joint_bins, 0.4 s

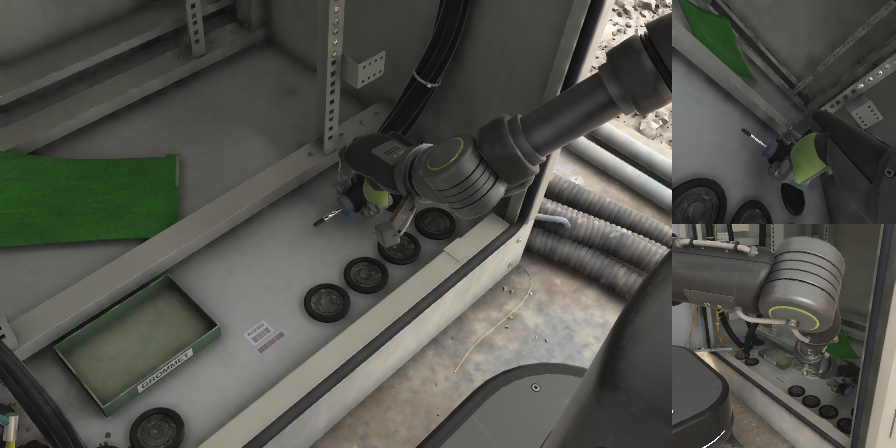R joints 97 65 39 108 -2 42 -66, 513 -244 154, 26 -6 -96, 96 -12 27, 28, tips 15 24 113, 25 66 113, 6 70 114, -12 46 57, -25 44 52. Torso joints 153. Camera 88 234 807, 46 -48 -74, -69 -72 4

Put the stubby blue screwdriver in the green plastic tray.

127 103 142 145 139 151 124 38 129 134 125 128 126 128 128 126 127 128 129 127 128 129 127 128
